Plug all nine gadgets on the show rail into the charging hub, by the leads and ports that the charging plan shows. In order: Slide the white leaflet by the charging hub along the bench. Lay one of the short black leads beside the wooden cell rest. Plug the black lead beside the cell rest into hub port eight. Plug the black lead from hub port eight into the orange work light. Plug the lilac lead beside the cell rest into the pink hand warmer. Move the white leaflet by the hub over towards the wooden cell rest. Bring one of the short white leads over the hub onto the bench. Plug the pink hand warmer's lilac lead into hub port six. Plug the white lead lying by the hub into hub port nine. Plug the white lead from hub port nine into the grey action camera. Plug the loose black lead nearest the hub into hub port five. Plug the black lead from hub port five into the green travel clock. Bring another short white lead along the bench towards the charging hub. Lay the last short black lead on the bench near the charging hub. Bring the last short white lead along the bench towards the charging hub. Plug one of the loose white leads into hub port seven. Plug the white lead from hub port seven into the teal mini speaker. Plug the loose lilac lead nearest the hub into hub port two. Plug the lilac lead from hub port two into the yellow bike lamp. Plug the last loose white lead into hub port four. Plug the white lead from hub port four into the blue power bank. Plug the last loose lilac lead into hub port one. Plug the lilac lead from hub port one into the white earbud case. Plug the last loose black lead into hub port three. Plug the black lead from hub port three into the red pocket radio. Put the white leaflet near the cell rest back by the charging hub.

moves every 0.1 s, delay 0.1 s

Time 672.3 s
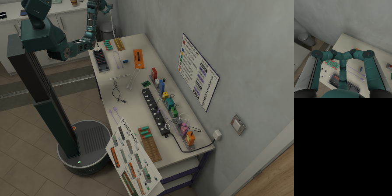C549 R424711670551564557543538418000t500495636i506504636m493504636e391734586

R494500502500499500500 B501500496
R495500502500499500500 B500500497
R496500502500499500500
R496499501 B500500498
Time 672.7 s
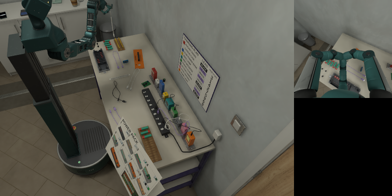C549 R424712671551564557543538418000t500495636i506504636m493504636e390734586

R496499501
R497500501
R498500501500499500500
hold
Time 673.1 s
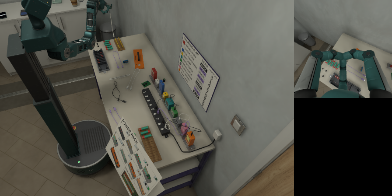C549 R423711671551564557543538419000t500495636i506504636m493504636e390734586

hold
hold
hold
hold
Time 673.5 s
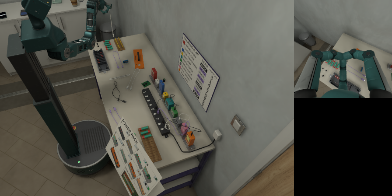C549 R423711671551564558544538419000t500495636i506504636m493504636e390734586

hold
hold
hold
hold
R501500498
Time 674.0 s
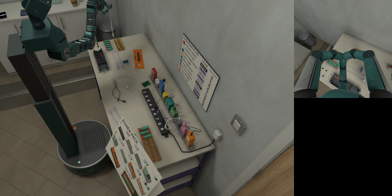C549 R423711671551564558544538419000t500495636i506504636m493504636e390734586

R502500495500500501500
R504500490500501502500
R506500486500501502500
R509501480500501503500
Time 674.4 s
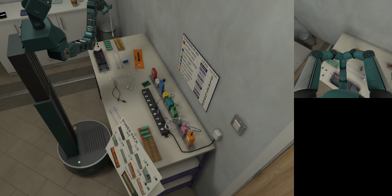C549 R423711669550565558543539419000t500495636i506504636m493504636e391735585

R510500476501502504500
R512500470501502505500
R514501465500502505500
R516501460500503506500
